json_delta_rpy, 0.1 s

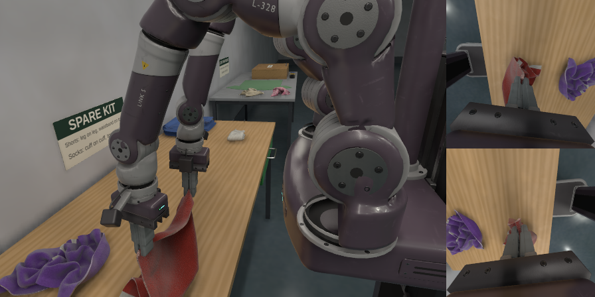R 402 -69 1011, 8 1 -100, -99 -11 -8, 7. L 417 154 1013, 9 0 -100, 98 -16 8, 4. Base. Camera 136 547 1401, 24 -89 -38, -97 -24 -5

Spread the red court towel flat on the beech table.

{"right": {"position": {"x": 5.8, "y": -3.9, "z": 15.0}, "rotation": {"roll": 0.1, "pitch": -1.2, "yaw": -0.7}, "grip": 0.08}, "left": {"position": {"x": 4.1, "y": -2.9, "z": 15.2}, "rotation": {"roll": -0.3, "pitch": -1.2, "yaw": 0.9}, "grip": 0.02}}
